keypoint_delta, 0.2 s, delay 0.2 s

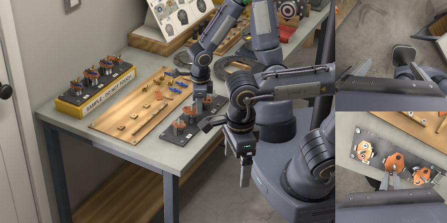R 96 1143 1628, 0 100 0, 5 0 100, 10. L 156 901 1040, 0 100 0, -21 0 98, 110. Base. Camera 1210, -1 58 82, 100 1 0

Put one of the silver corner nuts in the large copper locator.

R500500500500500485501500515 B500500500
